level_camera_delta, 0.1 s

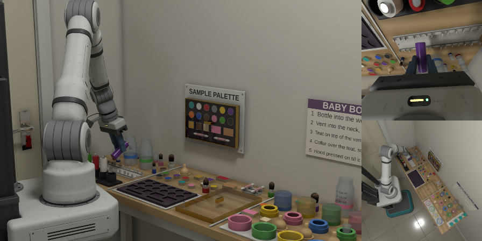R -227 519 1940, 25 95 18, -68 4 74, 24. Base. Camera 613, 0 21 98, 100 0 0

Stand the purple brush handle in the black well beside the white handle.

R499494476514502484491 B500500500
